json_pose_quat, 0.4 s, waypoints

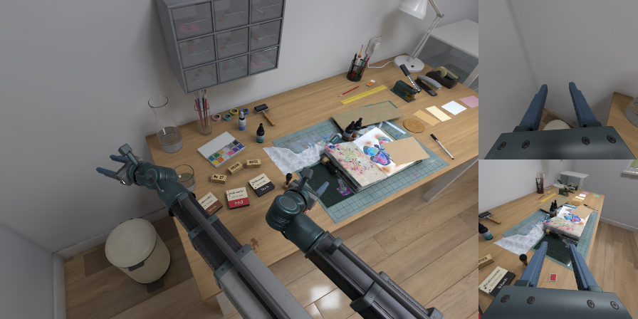R 525 246 198, 83 -33 -45, -36 -93 1, 44. L 353 873 234, 13 95 -29, 99 -14 -1, 44. Camera 38 325 845, 59 21 -78, 33 -94 -1
{"right": {"position": [0.525, 0.246, 0.198], "rotation": [0.100, 0.836, -0.155, 0.517], "gripper": 0.044}, "left": {"position": [0.353, 0.873, 0.234], "rotation": [0.393, -0.607, -0.526, -0.447], "gripper": 0.044}}

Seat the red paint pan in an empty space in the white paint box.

{"right": {"position": [0.525, 0.246, 0.094], "rotation": [0.102, 0.831, -0.154, 0.524]}, "left": {"position": [0.352, 0.872, 0.130], "rotation": [0.398, -0.603, -0.523, -0.452]}}
